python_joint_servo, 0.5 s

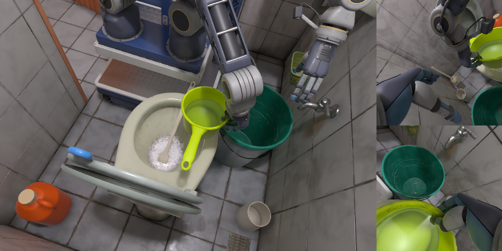R joints -69 48 -26 71 -146 -64 124, 503 353 542, -7 -46 -89, -8 89 -45, 0, tips 13 33 103, 18 44 105, 4 44 105, -10 37 101. L joints 70 8 -2 108 42 59 -93, 426 493 700, 0 0 -100, -100 0 0, 81, tips 13 10 103, 18 -89 104, 3 -89 105, -11 -90 102. Torso joints 105. Camera 900 291 1165, -48 -6 -88, -30 95 10
right.servo_j([-1.212, 0.845, -0.462, 1.240, -2.545, -1.113, 2.172])
right.gripper.move(0.000)
right.move_thumb(0.013, 0.033, 0.103)
right.move_index(0.018, 0.044, 0.105)
right.move_middle(0.004, 0.044, 0.105)
right.move_ring(-0.010, 0.037, 0.101)
left.servo_j([1.228, 0.135, -0.034, 1.892, 0.737, 1.029, -1.626])
left.gripper.move(0.081)
left.move_thumb(0.013, 0.010, 0.103)
left.move_index(0.018, -0.089, 0.104)
left.move_middle(0.003, -0.089, 0.105)
left.move_ring(-0.011, -0.090, 0.102)
torso.move(0.105)

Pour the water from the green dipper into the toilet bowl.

right.servo_j([-1.201, 0.965, -0.442, 1.020, -2.555, -1.200, 2.235])
right.move_thumb(0.016, 0.058, 0.091)
right.move_index(0.016, 0.027, 0.096)
right.move_middle(0.004, 0.033, 0.098)
right.move_ring(-0.010, 0.035, 0.100)
